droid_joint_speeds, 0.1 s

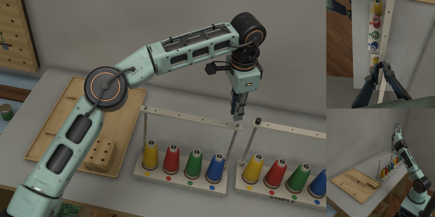R joints 14 56 -74 48 53 94 6, 517 -424 316, 4 -12 -99, 92 39 -1, 15. Torso joints 386. Base. Camera -209 -309 1028, 69 10 -72, 20 -98 6

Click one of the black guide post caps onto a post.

[0.27, 0.13, 0.12, -0.40, 0.08, 0.08, 0.09, 1.00, 0.000, 0.000, 0.000, 0.00]
